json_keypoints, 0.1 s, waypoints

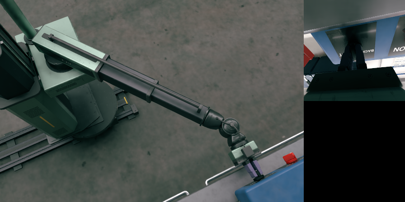R 542 -827 971, 0 -100 1, 100 0 0, 11. Base. Camera 177 -768 1968, 14 33 -94, 91 -42 -2
{"arm": {"points": [541.9, -706.7, 969.9, 526.9, -826.7, 970.9, 557.9, -826.6, 971.0]}, "base": [0.0, 0.0, 0.000]}

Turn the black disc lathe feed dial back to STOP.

{"arm": {"points": [543.6, -708.0, 969.7, 517.4, -827.8, 969.9, 568.4, -828.1, 970.0]}, "base": [-0.4, 0.1, 0.000]}
